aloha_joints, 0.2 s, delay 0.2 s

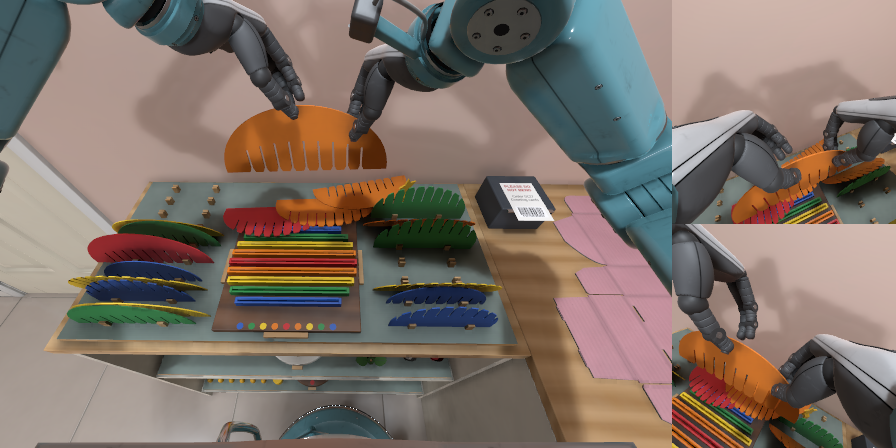R joints 83 23 -50 118 54 -100 78, 488 -27 312, 2 36 -93, 100 5 4, 0, tips 15 40 123, 20 53 125, 4 52 124. L joints 89 33 -49 116 68 -92 84, 491 56 350, -5 -52 -85, -100 -1 6, 24, tips 15 -27 124, 21 -67 125, 5 -66 125. Torso joints 277. Base. Head 0 52. Camera 155 0 525, 61 0 -79, 0 -100 0
[1.549, 0.579, -0.850, 2.022, 1.194, -1.599, 1.467, 0.25, 0.015, -0.027, 0.124, 0.021, -0.067, 0.125, 0.005, -0.066, 0.125, 1.455, 0.406, -0.870, 2.060, 0.941, -1.752, 1.370, 0.00, 0.015, 0.040, 0.123, 0.020, 0.053, 0.125, 0.004, 0.052, 0.124, 0.277, 0.000, 0.000, 0.000, -0.001, 0.908]

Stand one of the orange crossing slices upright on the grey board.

[1.529, 0.570, -0.867, 2.035, 1.165, -1.587, 1.483, 0.25, 0.015, -0.027, 0.124, 0.021, -0.067, 0.125, 0.005, -0.066, 0.125, 1.455, 0.406, -0.870, 2.060, 0.941, -1.752, 1.370, 0.00, 0.016, 0.048, 0.122, 0.020, 0.047, 0.122, 0.004, 0.049, 0.122, 0.278, 0.000, 0.000, 0.000, -0.003, 0.907]
